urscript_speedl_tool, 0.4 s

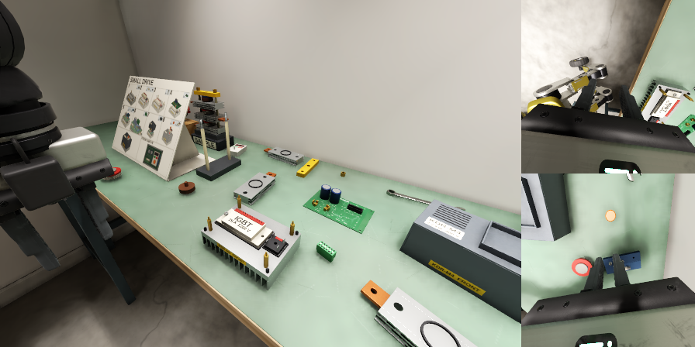R 544 232 245, 0 100 0, 58 0 81, 18. L -215 187 165, 0 100 0, 59 0 81, 42. Base. Camera 327, 0 50 87, 100 0 0

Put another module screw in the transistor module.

speedl(in_tool([-0.112, 0.059, 0.073, 0.00, 0.00, 0.00]), a=5) # right
rq_move(214) # right
speedl(in_tool([0.000, 0.000, 0.000, 0.00, 0.00, 0.00]), a=5) # left
rq_move(157) # left
set_base([0.000, 0.000, 0.000])
